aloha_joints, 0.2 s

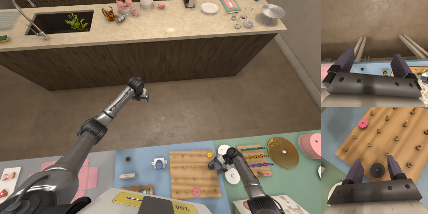R joints -4 37 -24 57 74 -93 25, 158 -398 85, -61 52 -60, 65 76 0, 62. L joints 32 21 -38 79 34 -94 30, 543 201 273, 0 0 -100, 0 -100 0, 94. Torso joints 679. Base. Camera 215 8 1003, 36 5 -93, 15 -99 0
[0.557, 0.358, -0.658, 1.373, 0.595, -1.645, 0.517, 1.00, -0.074, 0.641, -0.411, 1.000, 1.287, -1.628, 0.439, 0.66, 0.679, 0.000, 0.000, 0.000]

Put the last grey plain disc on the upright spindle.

[0.556, 0.358, -0.658, 1.372, 0.595, -1.645, 0.517, 1.00, -0.055, 0.625, -0.422, 0.955, 1.272, -1.615, 0.416, 0.66, 0.680, 0.000, 0.000, 0.000]
